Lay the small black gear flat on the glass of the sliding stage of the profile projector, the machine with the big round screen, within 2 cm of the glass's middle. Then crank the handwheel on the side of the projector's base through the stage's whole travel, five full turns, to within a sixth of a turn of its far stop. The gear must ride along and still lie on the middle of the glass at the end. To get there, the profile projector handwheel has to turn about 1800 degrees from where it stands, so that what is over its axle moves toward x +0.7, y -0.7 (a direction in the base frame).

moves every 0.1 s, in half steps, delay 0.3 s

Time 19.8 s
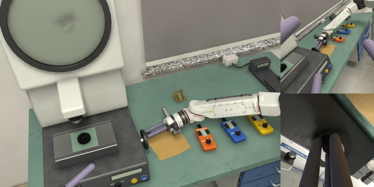C541 R490748458408520466519598507017e634701445 L463672353561512578578506438116e487644229

R510528458
R514520443
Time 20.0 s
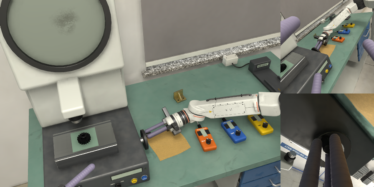C541 R490749457408520466519598507017e634702445 L463672353561512578578506438116e487644229

R516496438
R517474440
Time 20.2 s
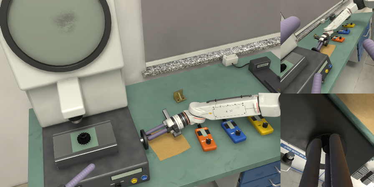C541 R490752455408520466519598507017e636702445 L463672353561512578578506438116e487644229

R511454456
R507442475
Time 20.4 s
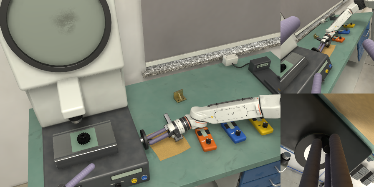C541 R492754449408520466519598507017e639703444 L463672353561512578578506438116e487644229

R499438498
R493446518
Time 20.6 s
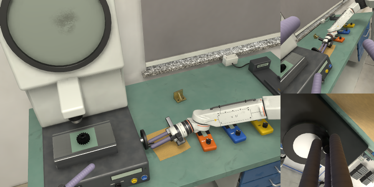C541 R493750444409521466520598507018e642702443 L463672353561512578578506438116e487644229

R488458538
R483476551
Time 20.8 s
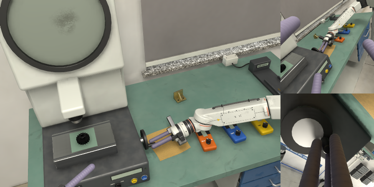C541 R494744443409521465520598507017e644700443 L463672353561512578578506438116e487644229

R482502554
R485524550
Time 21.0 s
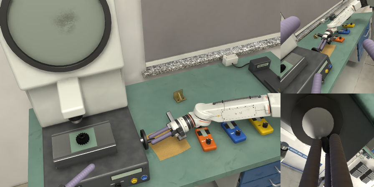C541 R493739445409521465520598507017e643699443 L463672353561512578578506438116e487644229

R489546535
R495556518
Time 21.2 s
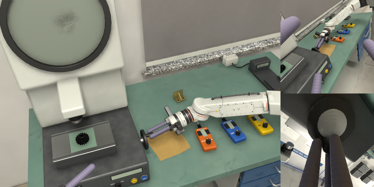C541 R491738451409521465520598507017e639699444 L464672353561512578578506438116e487644229

R501562493
R509558470
